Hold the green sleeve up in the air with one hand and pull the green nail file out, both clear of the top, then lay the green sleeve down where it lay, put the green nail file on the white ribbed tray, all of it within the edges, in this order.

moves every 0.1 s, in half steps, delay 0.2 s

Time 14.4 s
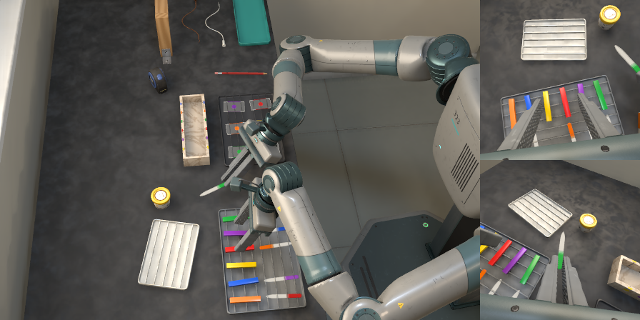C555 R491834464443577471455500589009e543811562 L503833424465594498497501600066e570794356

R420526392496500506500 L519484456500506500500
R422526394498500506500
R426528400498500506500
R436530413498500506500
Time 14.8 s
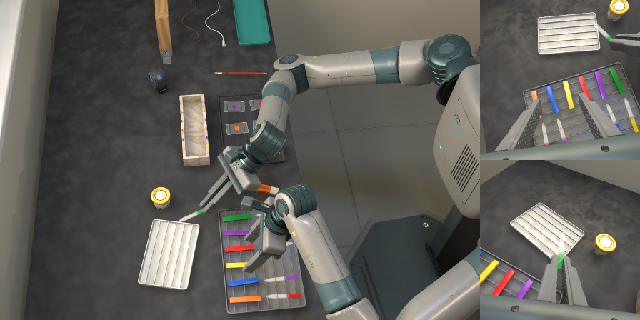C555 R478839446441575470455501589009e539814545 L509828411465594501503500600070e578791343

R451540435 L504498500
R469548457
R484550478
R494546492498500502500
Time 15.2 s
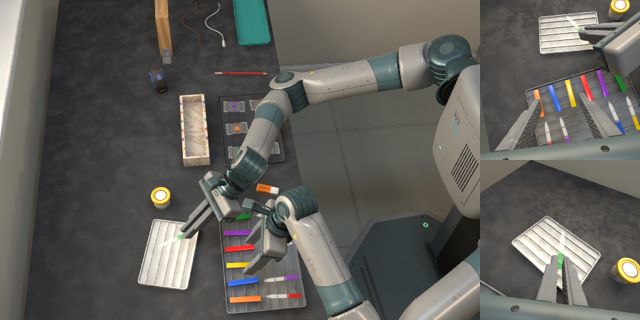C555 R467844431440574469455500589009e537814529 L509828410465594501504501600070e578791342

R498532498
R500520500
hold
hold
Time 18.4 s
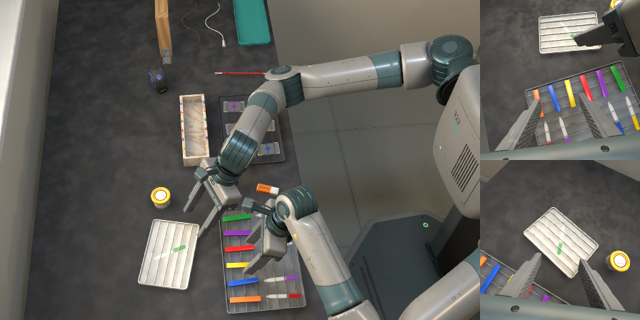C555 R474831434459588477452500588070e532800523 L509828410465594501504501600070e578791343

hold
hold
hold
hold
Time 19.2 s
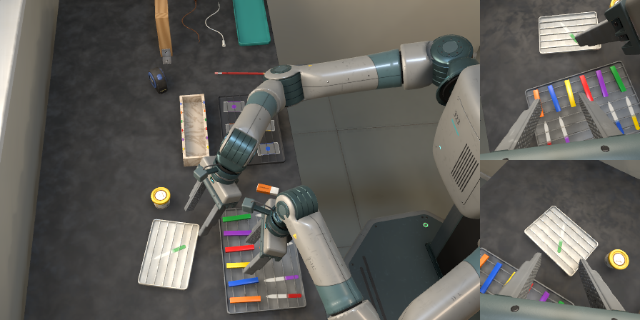C555 R475830434460589478452500588070e532799523 L509828410465594501504501600070e578791343

hold
hold
hold
hold
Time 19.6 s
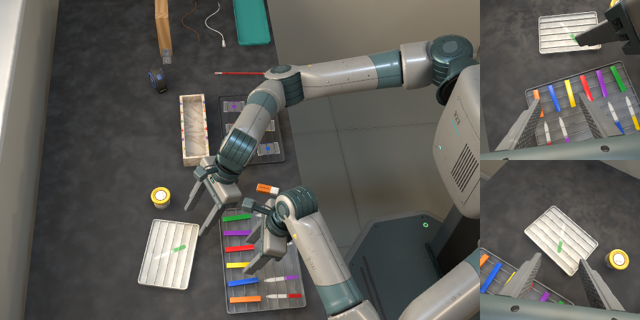C555 R475830434460589478452500588070e532799523 L509828410465594501504501600070e578791343

done
